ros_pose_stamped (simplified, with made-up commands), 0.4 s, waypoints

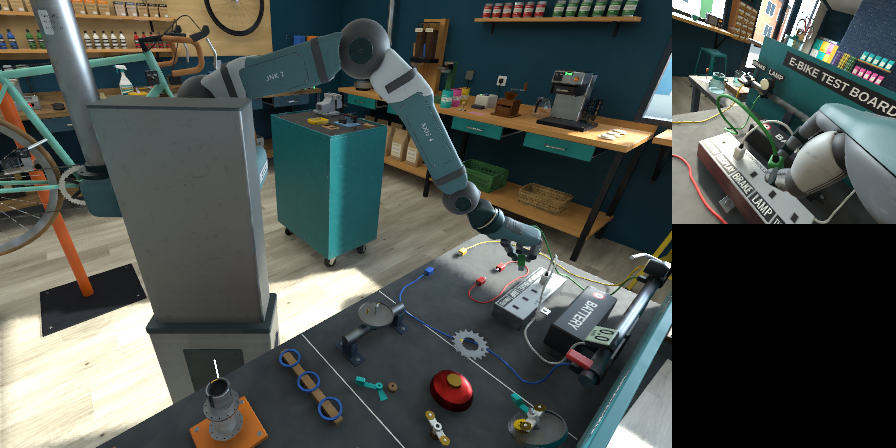R -37 -720 142, 21 -38 -90, -51 -83 23, 4, tips 16 34 124, 16 60 125, 7 45 63. Base. Camera -691 -252 597, 87 -3 -49, -2 -100 2
pose: {position: {x: -0.0367, y: -0.7202, z: 0.1417}, orientation: {x: 0.944, y: -0.245, z: 0.153, w: 0.162}}
gripper: {position: 0.0035}
thumb: {thumb_x: 0.0159, thumb_y: 0.0342, thumb_z: 0.1241}
index: {index_x: 0.0162, index_y: 0.0603, index_z: 0.1250}
middle: {middle_x: 0.0069, middle_y: 0.0451, middle_z: 0.0632}
base: {forward: 0.0000, left: 0.0000, turn_left: 0.000}

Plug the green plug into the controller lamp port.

pose: {position: {x: -0.0518, y: -0.7249, z: 0.1367}, orientation: {x: 0.889, y: -0.355, z: 0.247, w: 0.151}}
gripper: {position: 0.0000}
thumb: {thumb_x: 0.0174, thumb_y: 0.0441, thumb_z: 0.1211}
index: {index_x: 0.0177, index_y: 0.0505, index_z: 0.1219}
middle: {middle_x: 0.0068, middle_y: 0.0442, middle_z: 0.0640}
base: {forward: 0.0000, left: 0.0000, turn_left: -0.001}
